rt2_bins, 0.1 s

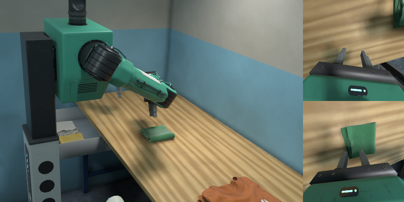R 522 138 901, -1 -29 -96, -5 -96 29, 36. L 430 398 937, 14 -15 -98, -43 -90 7, 49. Base. Camera -367 -1408 1696, 46 81 -37, 88 -47 6

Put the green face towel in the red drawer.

0 127 122 130 132 128 132 171 129 126 128 128 129 129 142 128 128 128
